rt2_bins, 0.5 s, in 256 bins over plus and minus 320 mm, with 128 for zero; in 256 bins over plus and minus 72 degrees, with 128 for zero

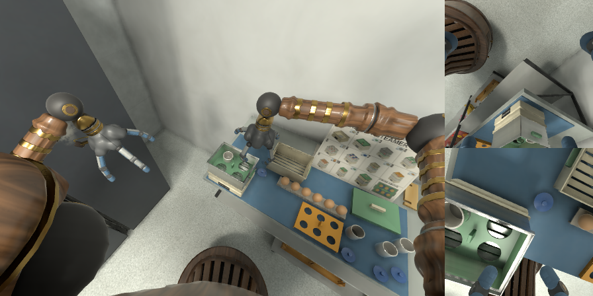R 597 -29 1043, 3 1 -100, -66 -75 -2, 179, tips 0 -141 158, 140 0 160, 0 57 179, -58 -1 179. L 419 477 1095, 9 -26 -96, 44 88 -20, 195, tips 0 110 179, 110 0 179, 0 -110 179, -110 0 179. Base. Camera 109 19 1686, 59 13 -79, 22 -98 0

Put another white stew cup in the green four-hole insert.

0 110 74 129 128 127 105 22 128 128 128 128 128 128 128 128 128 128 128 128 128 128 128 128 128 128 0 128 128 128 128 128 128 128 128 128 128 128 128 128 128 128
